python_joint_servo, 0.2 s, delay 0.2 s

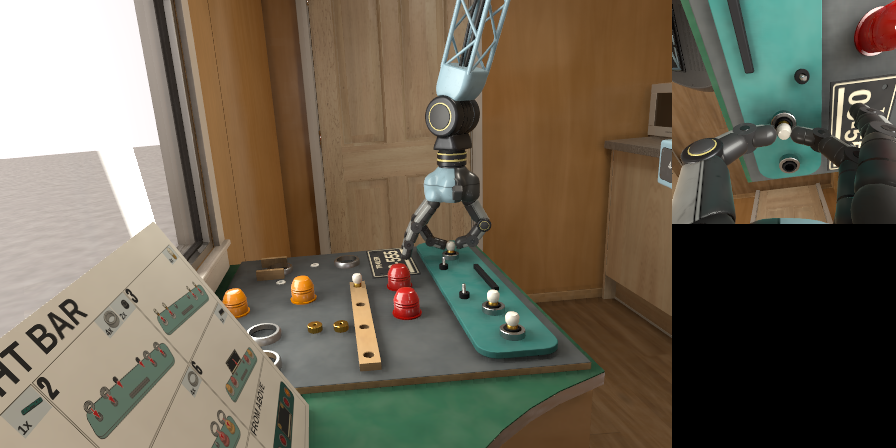R joints 9 34 -9 128 21 17 -40, 549 -143 51, 4 1 -100, 100 7 4, 16, tips 0 -21 158, 30 94 176, 0 18 161, -30 95 176. Torso joints 591. Base. Camera 550 847 381, 24 -94 -26, -97 -22 -9
arm.servo_j([0.156, 0.602, -0.158, 2.229, 0.364, 0.304, -0.699])
arm.gripper.move(0.016)
arm.move_thumb(0.000, -0.021, 0.158)
arm.move_index(0.030, 0.094, 0.176)
arm.move_middle(0.000, 0.018, 0.161)
arm.move_ring(-0.030, 0.095, 0.176)
torso.move(0.591)
base.move(0.000, 0.000, 0.000)

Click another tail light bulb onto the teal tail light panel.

arm.servo_j([0.021, 0.586, -0.244, 2.162, 0.348, 0.419, -0.553])
arm.gripper.move(0.024)
arm.move_thumb(0.000, -0.027, 0.158)
arm.move_index(0.030, 0.112, 0.167)
arm.move_middle(0.000, 0.023, 0.160)
arm.move_ring(-0.030, 0.112, 0.167)
